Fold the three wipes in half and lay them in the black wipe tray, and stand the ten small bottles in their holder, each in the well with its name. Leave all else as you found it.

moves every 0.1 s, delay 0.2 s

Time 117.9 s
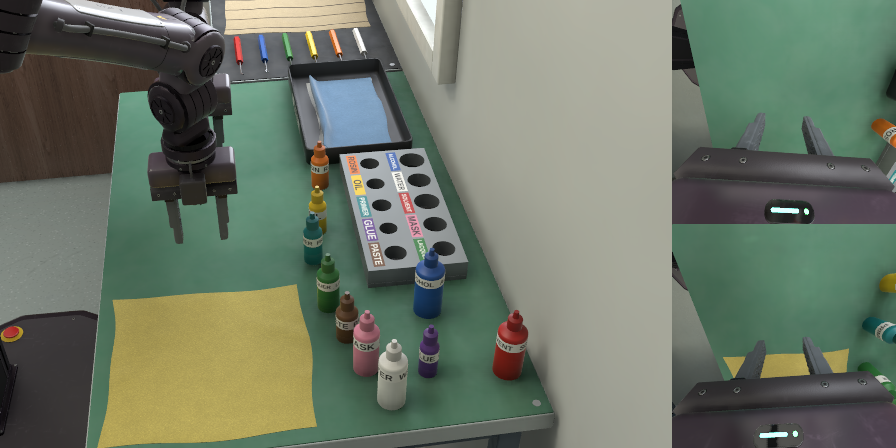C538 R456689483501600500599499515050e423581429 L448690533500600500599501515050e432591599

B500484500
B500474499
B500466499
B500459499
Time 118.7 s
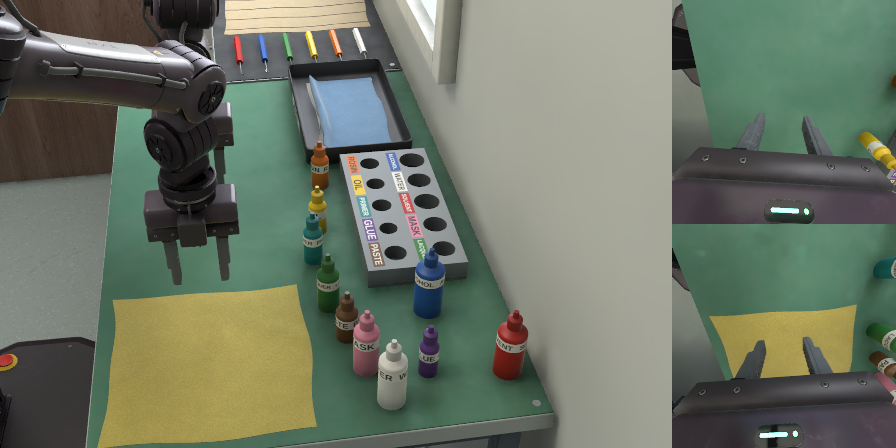C538 R459689456501600500599499514050e427581402 L452690507499600500599501514050e436591572

R499499501 B500446499
B500448499
B500452499
B500457499
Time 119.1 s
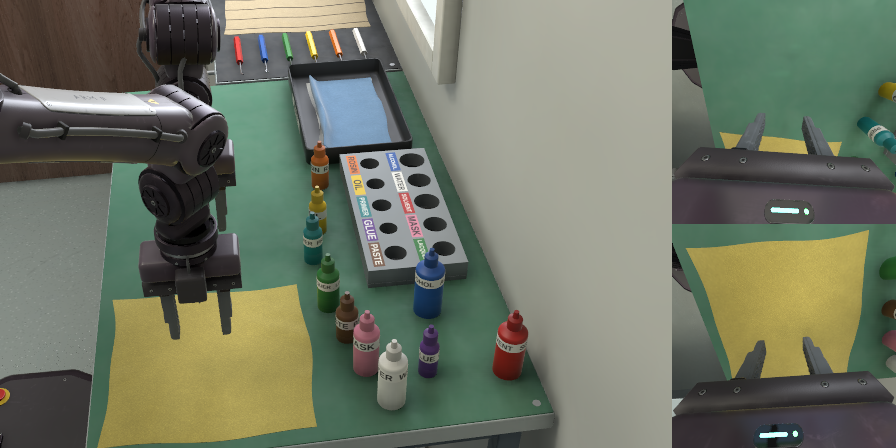C538 R462690435501600500599499514050e429581384 L455690485499600500599501514050e439591554

B500464499
B500472500
B500480500
B500489500
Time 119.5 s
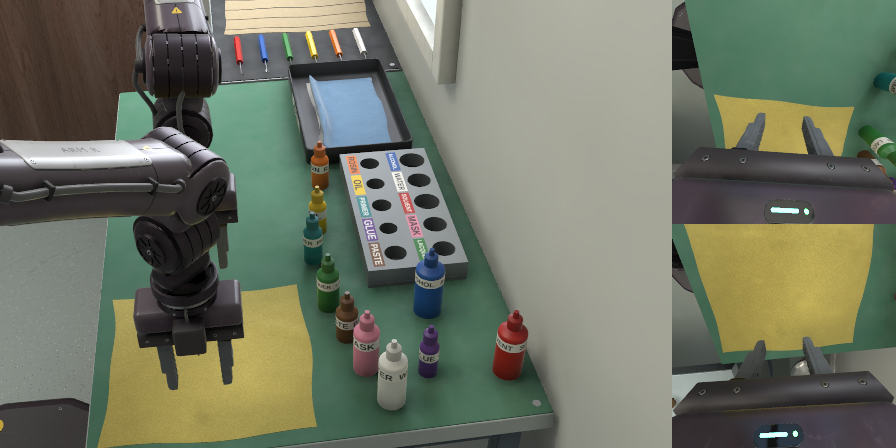C538 R464690417501600500599499514050e432581365 L457690467499600500599501514050e441591536

hold
hold
hold
hold
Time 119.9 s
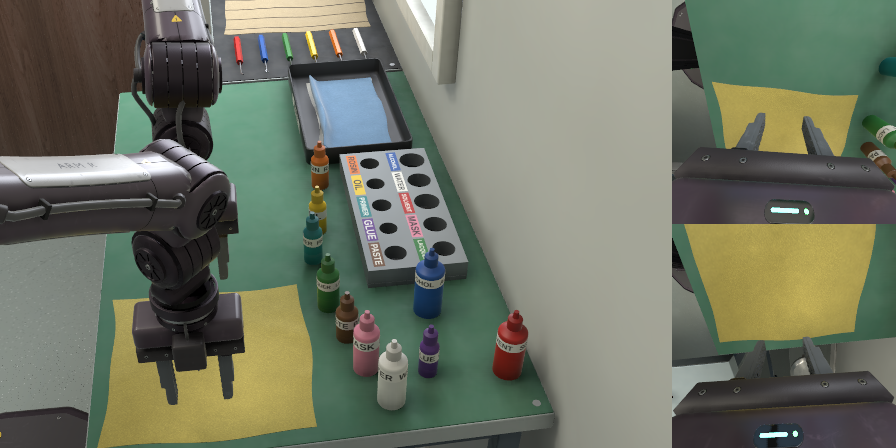C538 R465689413501600500599499514050e432581359 L458690464499600500599501514050e442591530

hold
hold
hold
hold
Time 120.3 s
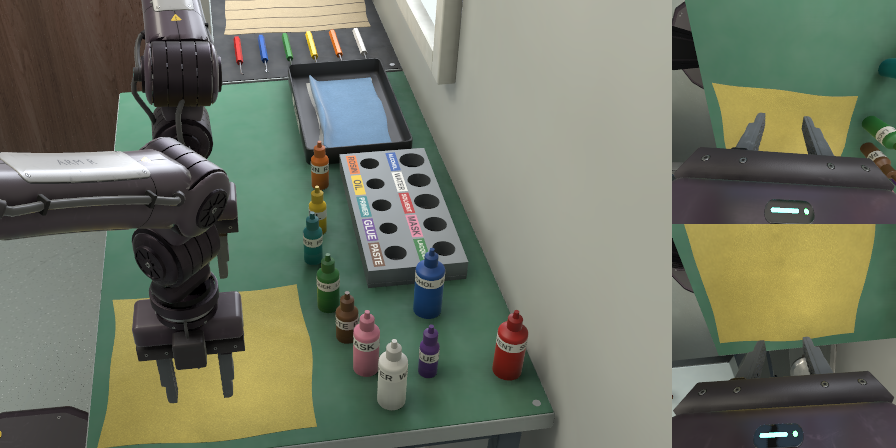C538 R465690413501600500599499514050e432581359 L458690463499600500599501514050e442591530

hold
hold
R499507501 L499506501
R500514501 L499514501
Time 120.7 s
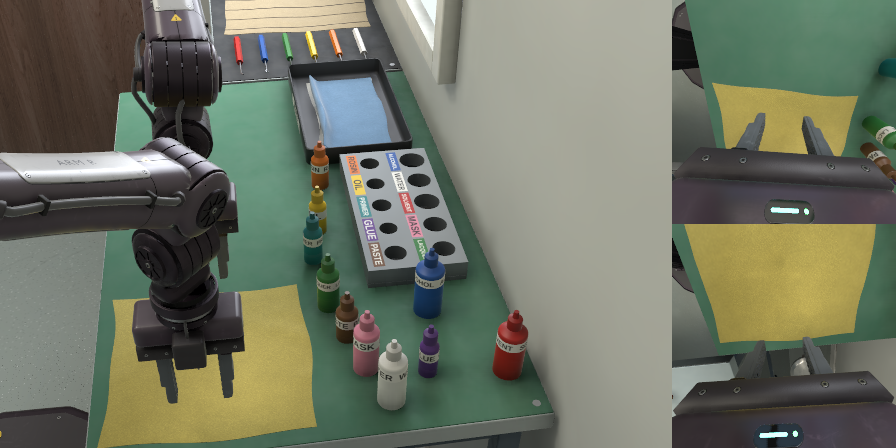C538 R465689413501600500599499514050e432581359 L458690464499600500599501514050e442591530

R500518501 L500518502
R500519503 L500518502
R500517502500499500500 L500517501500499499500
R500514502 L499514502
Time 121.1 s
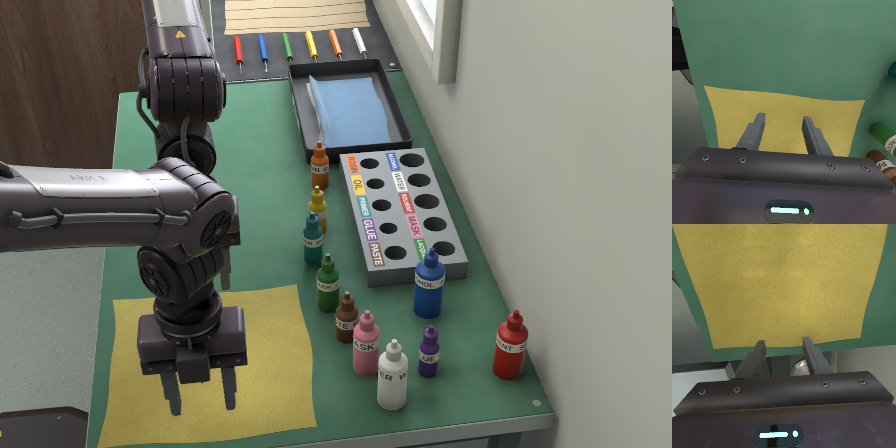C538 R465696414500600500599500514050e434583361 L458696464499600500599501514050e442594529

R499510502500500500500 L499510501
R499507501 L500507501
R499503501
L499501501
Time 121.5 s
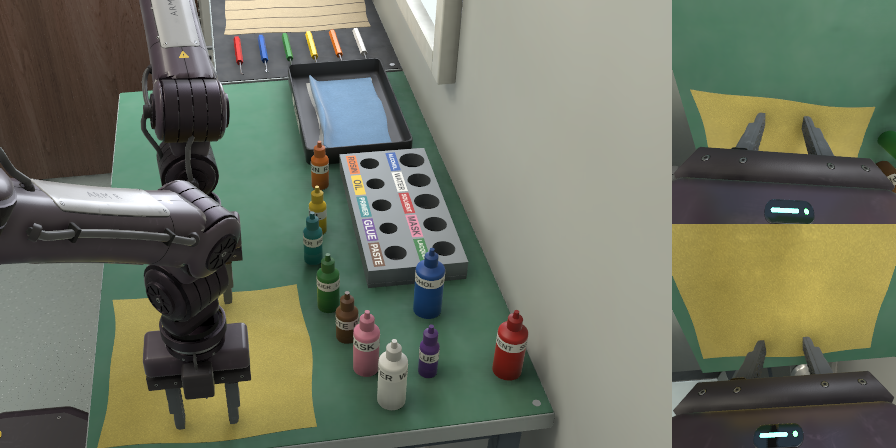C538 R465702414500600500599500514050e436586363 L458702464500600500599500515050e441598527

hold
hold
L498499501
R499500501 L498500501
R499501501 L499502501
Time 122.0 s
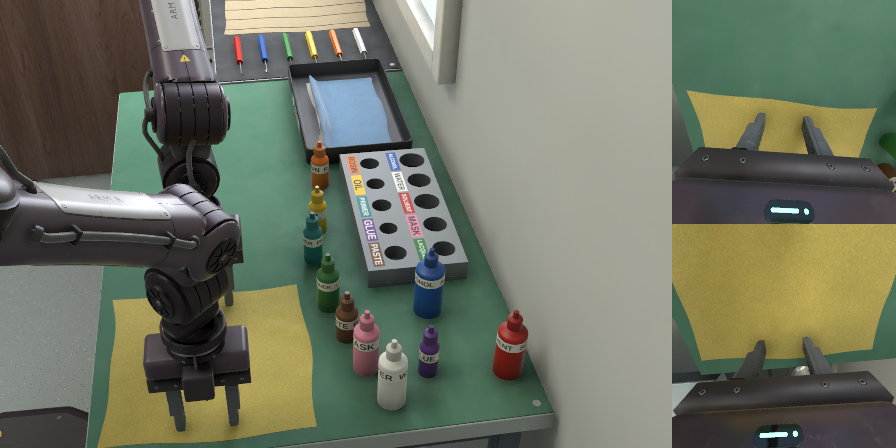C538 R465703414500600500599500514050e436587364 L458703464500600500599500514050e441598527

R499501501 L499503501
R499501500 L499503501
R499502500 L499503501
R499502500 L499504501
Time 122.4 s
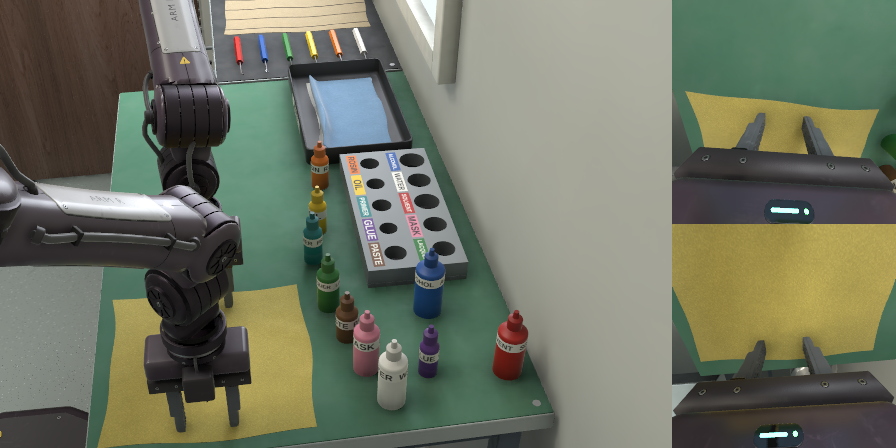C538 R466703414500600500599500514050e436587364 L458704464500600500599500515050e440599527

R499503500
L499503501
hold
R499502500
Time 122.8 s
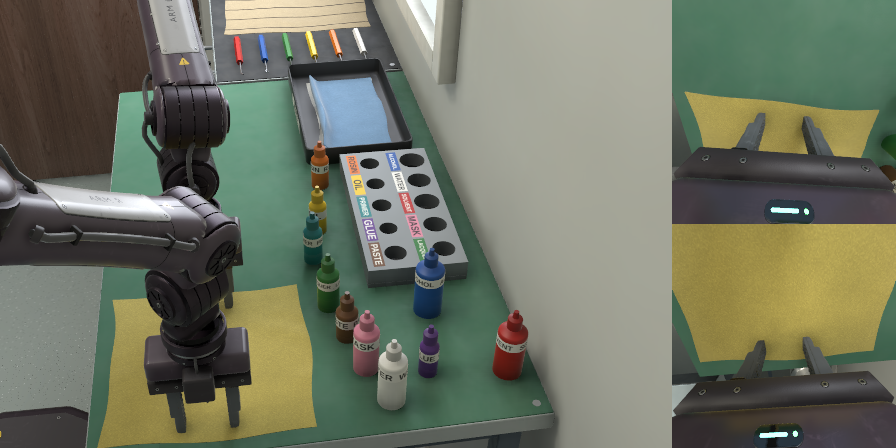C538 R466704414500600500599500514050e437588364 L458704464500600500599500515050e440599527

L499502501
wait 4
R499502500500500500493 L499502501500500500493
hold
hold
L499503501500500500504
R499502500500500500493 L499502501500500500493
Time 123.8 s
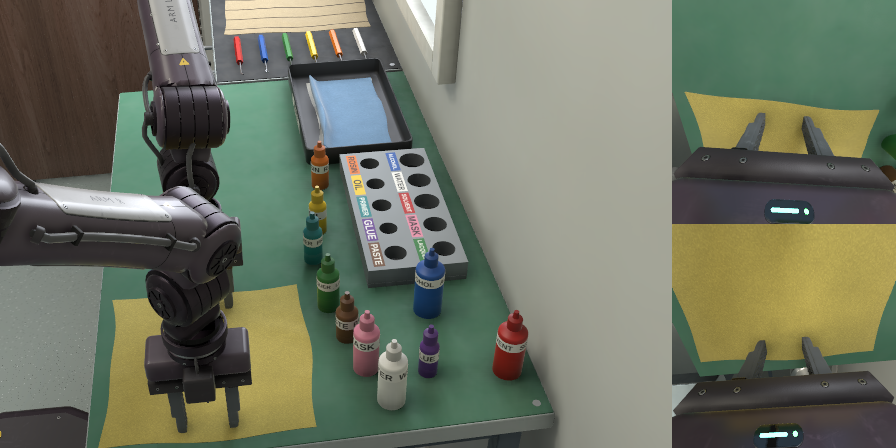C538 R466704414500600500599500514044e437588364 L458704464500600500599500515044e440599527

hold
R499502500500500500493
L499503501500500500504
R498502500500500500493
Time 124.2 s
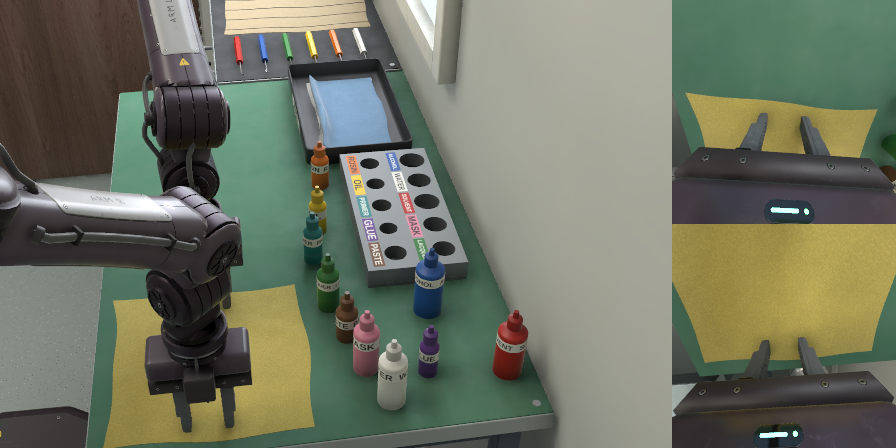C538 R466704414500600500599500514032e437588364 L458704464500600500599500515044e440599526

L499502501500500500493
R499502500500500500493
hold
R499502500500500500493 L499502501499500500504
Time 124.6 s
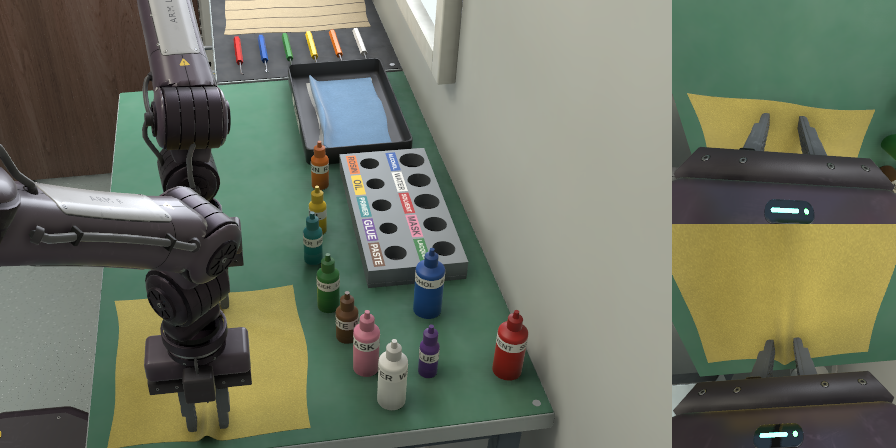C538 R465704414500600500599500515020e437588364 L458704464500600500599500515039e440599526

hold
R499502500500500500495 L498503501500500500493
hold
R499502500500500500497
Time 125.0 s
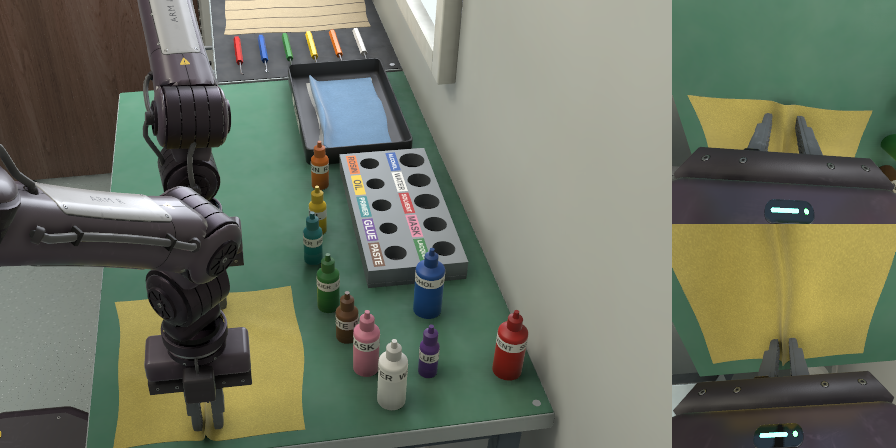C538 R466704414500600500599500515007e437588364 L458704464500600500599500515032e440599527

L498502501500500500504
L499502501500500500493
hold
R499503500500500500497 L499503501
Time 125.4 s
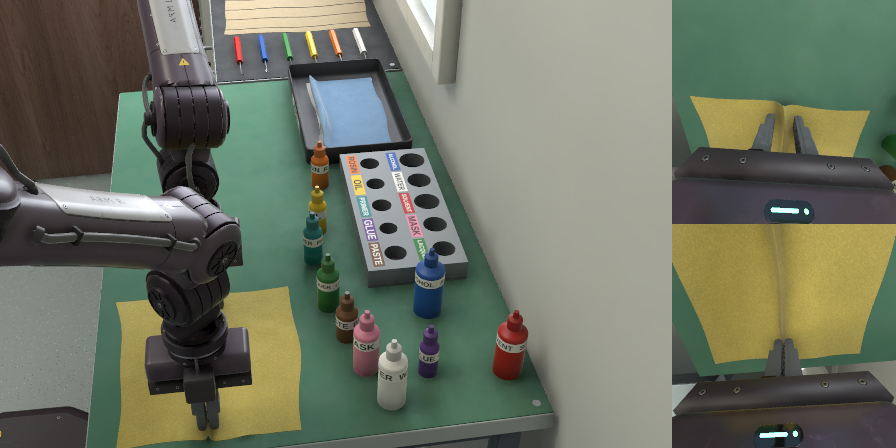C538 R466704414500600500599500515002e437588364 L458704464500600500599500515025e440599527

R499502500 L499503501500500500493
L499503501500500500493
R499502500500500500504 L499503501500500500494
L499502501500500500495
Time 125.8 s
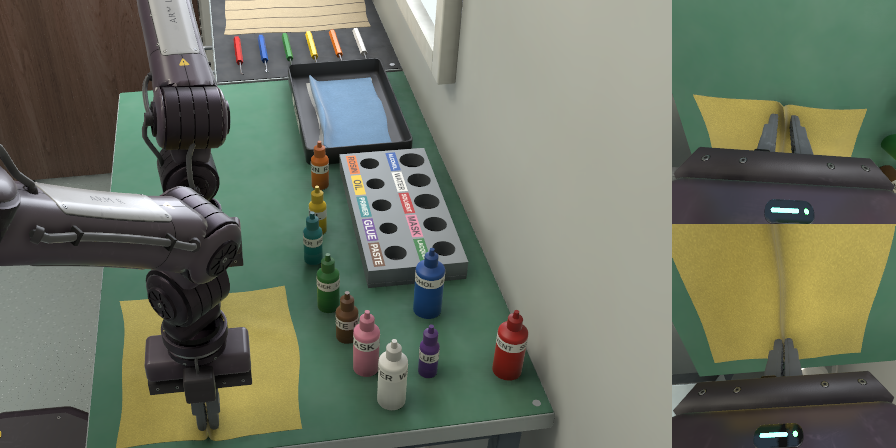C538 R466704414500600500599500515002e437588364 L458704464500600500599500515014e440599526

L499502501500500500496
L498503501500501500497
hold
L498503501499500500497
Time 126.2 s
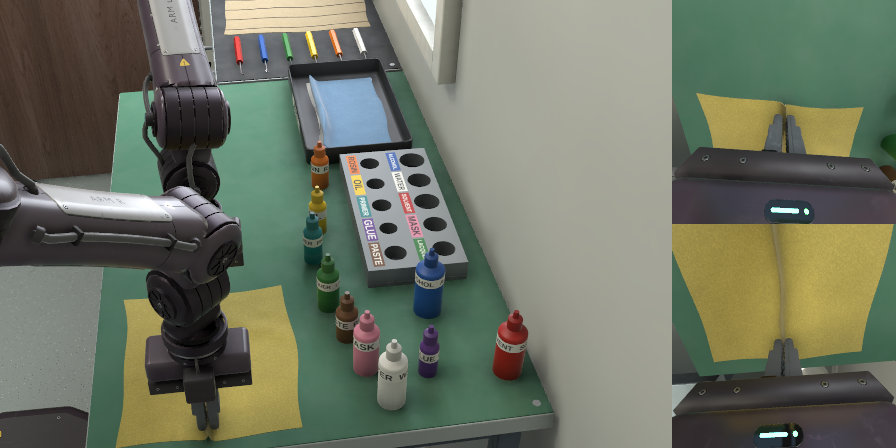C538 R466704414500600500599500515002e437588364 L458704464500600500599500515002e440599526

hold
hold
L498502501500500501504
hold
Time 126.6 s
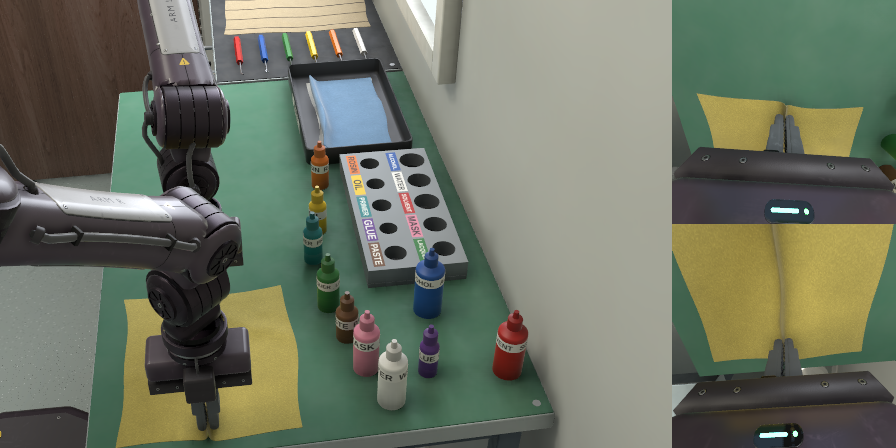C538 R466704414500600500599500515002e437588364 L458704464501600500599500515002e440599527

L498502501500500500500
hold
hold
hold
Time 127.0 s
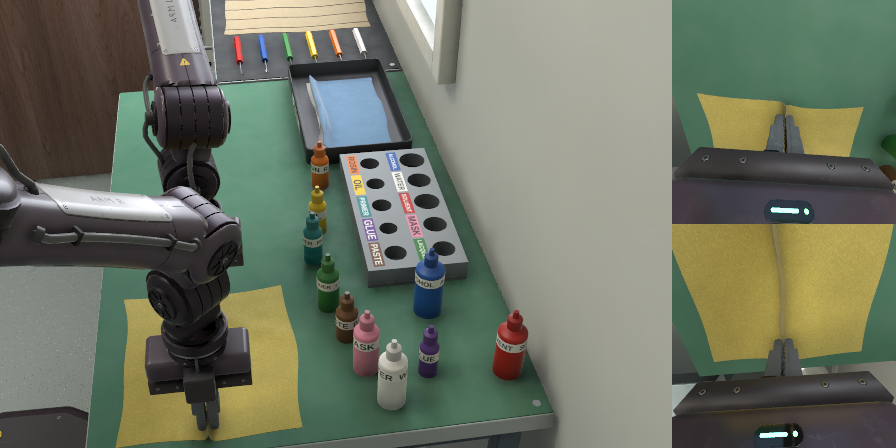C538 R466704414500600500599500515002e437588364 L458704464500600500599500515002e440599527

hold
R499499500 L498499501
R499495500 L498495501
R499490500 L499490501
R498487501 L499487502
R498485501 L498485502
R498484501 L499484501
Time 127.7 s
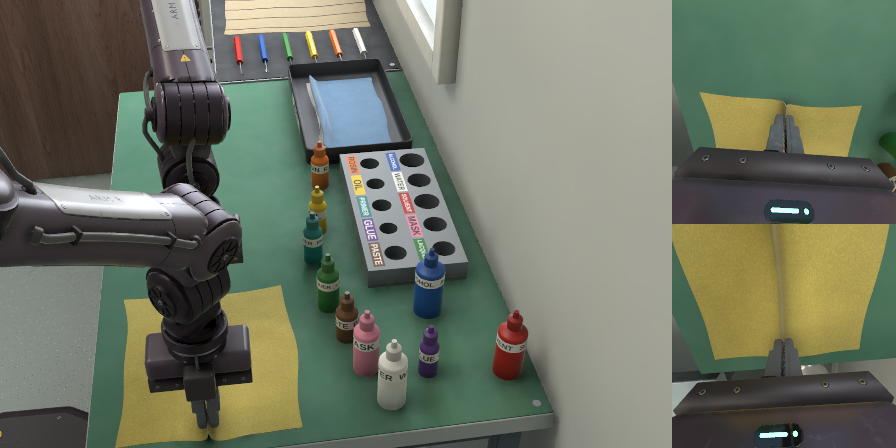C538 R466702414500600500599500515002e436587363 L458702464500600500599500515002e441598528

R499482500 L499482501
R499481500 L499481501
R499478500499500499500 L499479501
R499477501 L499477501
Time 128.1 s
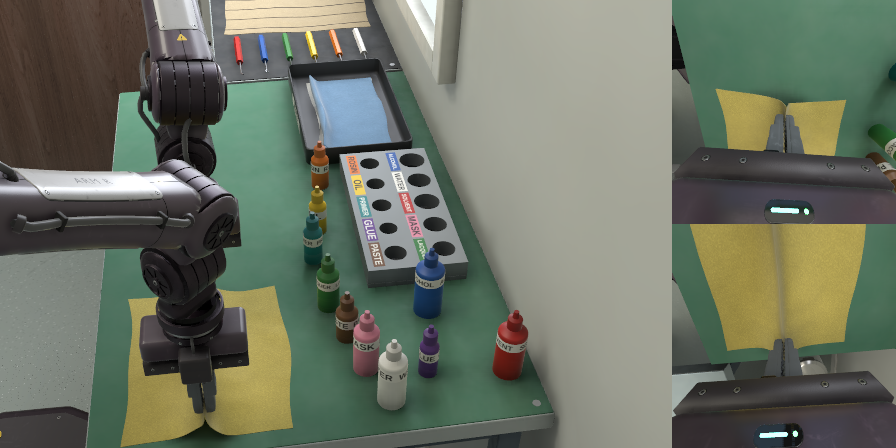C538 R465695414500600500599500515002e434584361 L458695464500600500599500515002e441595529

R499475502500500498500 L499474502501500498500e502484503
R499473503501500496500 L499473503501500496500e503475502
R499471505501500494500 L499471505501500494500e503470502
R499471508500500493500 L498471508501500493500
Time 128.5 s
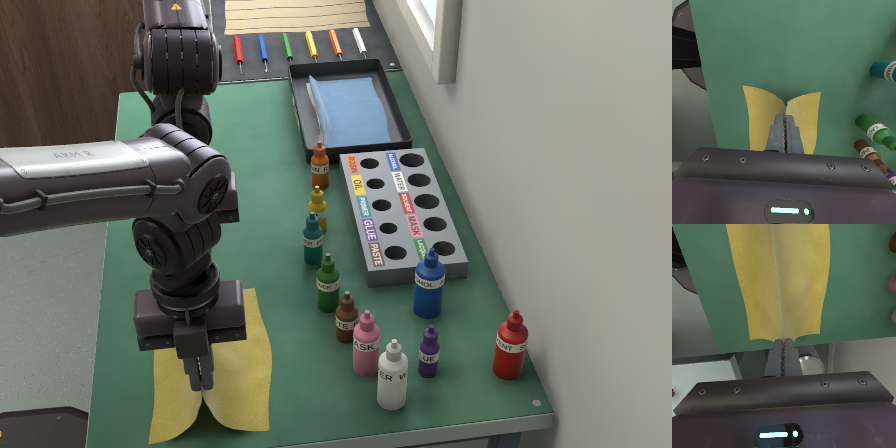C538 R465683415503600500599497515002e430579357 L458683465502600500599498515002e443586532

R499473515500500493500e501491500 L498473515501500493500e499468509
R499477524501500493500e509491507 L499478524501500493500e498471515
R499482531501500493500e515493512 L499483531501500494500e496481526
R497487534501500495500e521496517 L498487534501500495500
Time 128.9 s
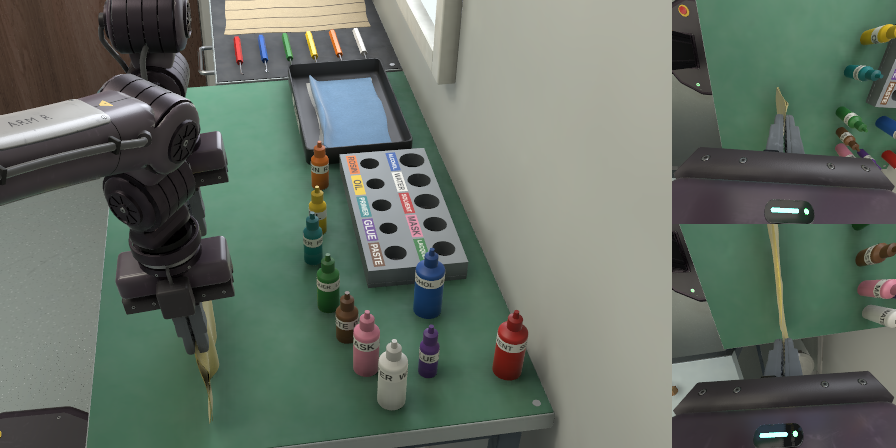C538 R465673418512599501598488515002e428577356 L458673468511599502598488515002e443576535

R497490534500500496500e525496522 L497490534501500496500
R497492534500500496500e526496526 L497492534501500496500
R497494535501500496500 L497493535501500497500
R495495535501500497500 L496494535500500497500
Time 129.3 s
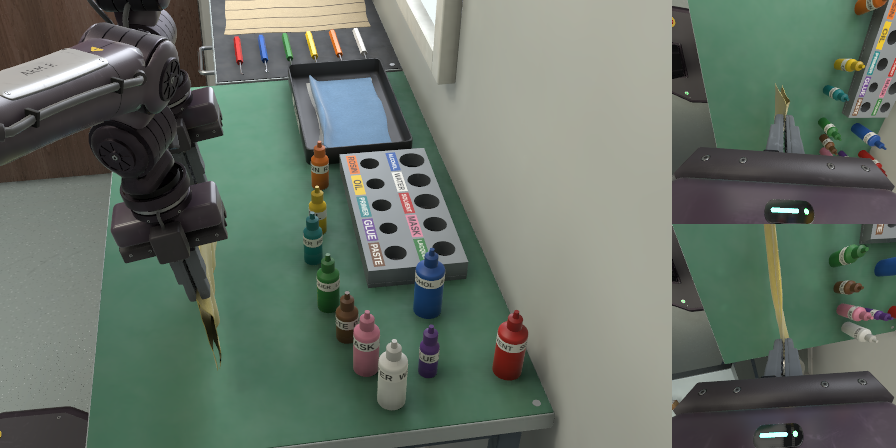C538 R465666434521598502597479514002e439574366 L457666484520598503597480514002e439568550

R495495535500500498500 L496496535500500497500
R496497536500500498500e524492538 L496499536501500498500e484495533
R496498536500500498500e521487540 L496499536501500498500e483495530
R496498535501500498500e518491541 L496498535500500498500
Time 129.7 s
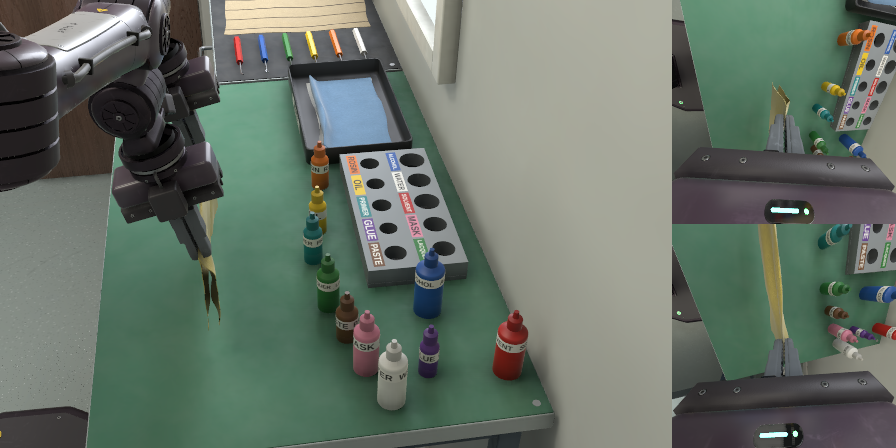C538 R463664449525597503596475514002e449572381 L456664499524597503596475514002e432566565

R495499535501500498500e514487540 L495498535500500498500
R496499534500500498500e512488543 L495498534
R496498533500500498500e509495539 L496499533501500498500e473508531
R496498532e506499535 L496499532e471509530
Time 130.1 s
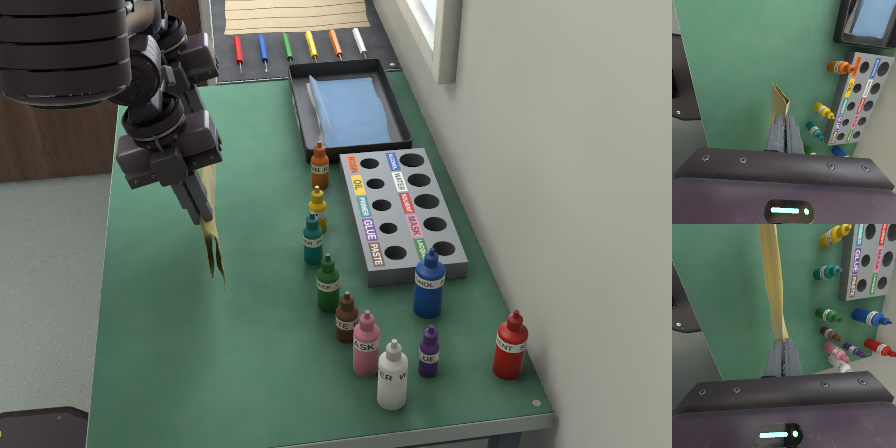C538 R462664463527596504595473514002e454568394 L455664513527596504595473514002e425565576

R496499529500500499500e503493535 L496499530500500499500e470505526
R496498527e501490534 L497498528500500499500
R496498525501500499500e500496529 L497499526
R497499524501500499500 L496499524501500499500
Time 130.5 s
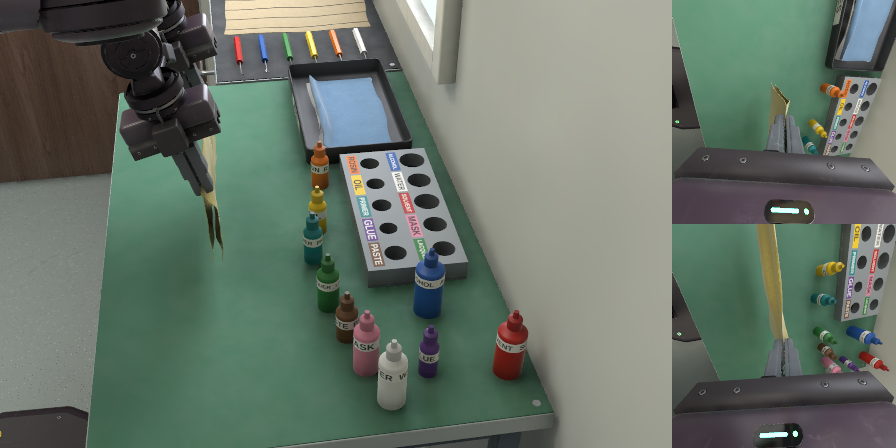C538 R460663477529596504595471514002e457565411 L453663527529596504595471514002e411568588

R497500521 L497499521
R497500519 L497499519
R497499518500500499500 L497499518
R497499516 L497499517500500499500
